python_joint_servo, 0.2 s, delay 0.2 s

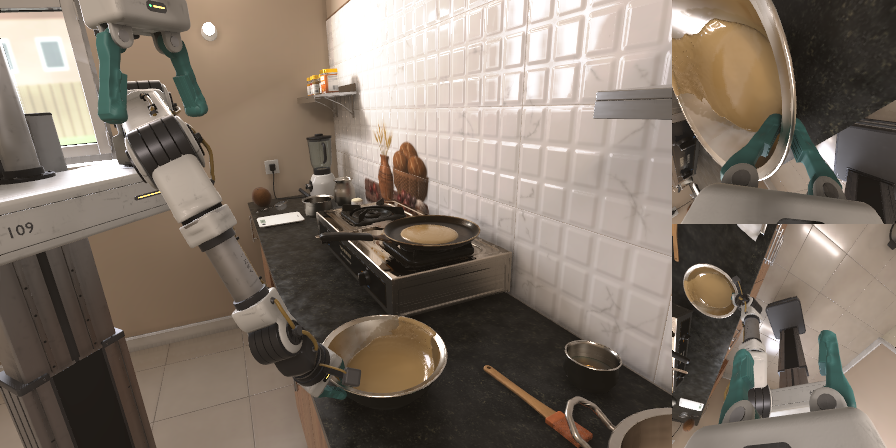R joints 47 49 92 96 131 -87 -132, 455 -88 554, 0 0 -100, 0 -100 0, 72. L joints -34 97 -19 67 -37 28 47, 478 150 60, 23 54 -81, -32 -74 -59, 3. Torso joints 953. Camera 772 -334 543, -47 83 -30, 88 47 -8
right.servo_j([0.829, 0.859, 1.605, 1.678, 2.281, -1.526, -2.296])
right.gripper.move(0.072)
left.servo_j([-0.599, 1.699, -0.326, 1.176, -0.648, 0.494, 0.825])
left.gripper.move(0.003)
torso.move(0.953)

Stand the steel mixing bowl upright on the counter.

left.servo_j([-0.597, 1.699, -0.325, 1.174, -0.648, 0.494, 0.824])
left.gripper.move(0.043)
